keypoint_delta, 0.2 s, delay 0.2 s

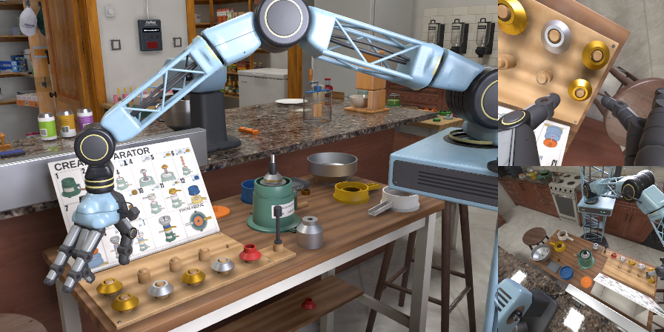R -332 500 955, -2 100 -3, -53 -4 -85, 74, tips 0 -50 176, 30 124 157, 0 48 178, -30 122 159. Base. Camera 573, -1 28 96, 100 3 0

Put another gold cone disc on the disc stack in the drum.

R500526500497499495501499503t500500500i500500500m500500500r500504496 B500500500
